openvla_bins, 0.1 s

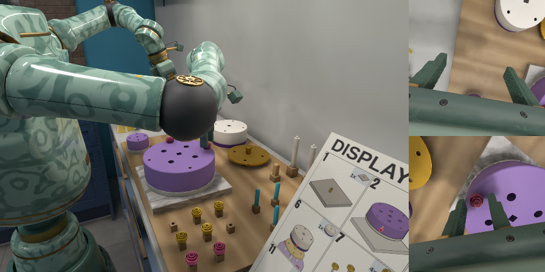R 7 11 724, 2 92 40, -36 38 -85, 34. L -107 -153 943, 32 80 50, 40 37 -84, 91. Base. Camera 431, -1 -91 -40

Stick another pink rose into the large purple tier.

129 131 112 128 128 128 79 128 128 128 128 128 128 211 128 128 128
